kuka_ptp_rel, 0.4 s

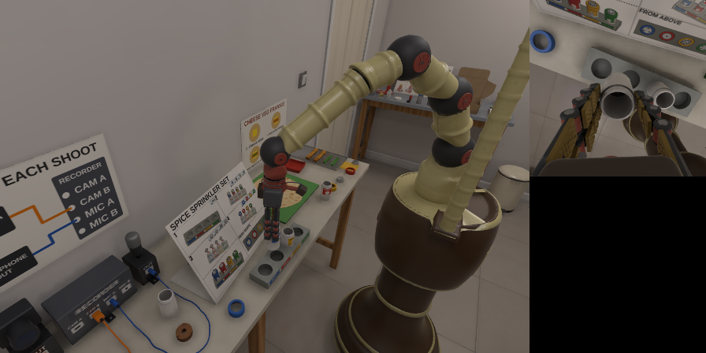R joints -53 28 21 78 -1 53 28, 434 525 1053, 0 -1 -100, 42 -91 1, 46. Torso joints 304. Base. Camera 79 1107 1695, 47 -70 -55, -83 -56 1

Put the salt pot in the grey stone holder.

PTP_REL {A1 -1.51, A2 4.99, A3 -0.27, A4 -4.25, A5 0.30, A6 -0.70, A7 -4.41}
GRIP(36.7)
